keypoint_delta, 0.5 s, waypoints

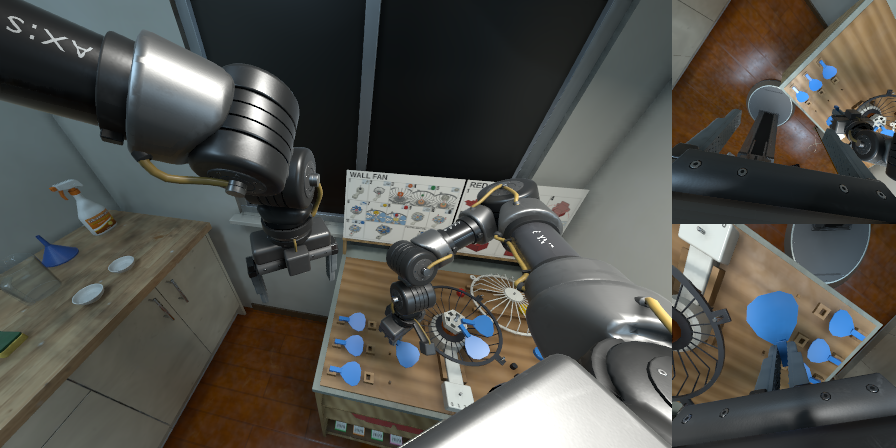R 164 633 282, 0 100 0, -83 0 -55, 11. L -67 334 245, 0 100 0, 93 0 37, 110. Base. Head -22 39. Camera 1636, 0 63 78, 100 0 0

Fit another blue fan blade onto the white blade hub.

R606482550495500476508500521 L500500500 B500500500
